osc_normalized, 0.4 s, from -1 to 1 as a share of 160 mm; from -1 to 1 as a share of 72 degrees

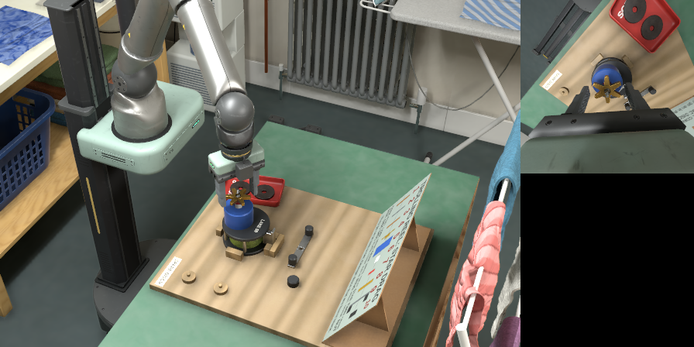R 463 -258 151, 0 0 -100, 59 80 0, 66. Camera 992 -1269 1190, -32 69 -65, 91 42 -1

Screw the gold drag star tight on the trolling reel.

[0.002, 0.000, -0.001, -0.005, -0.005, 0.665, -0.21]
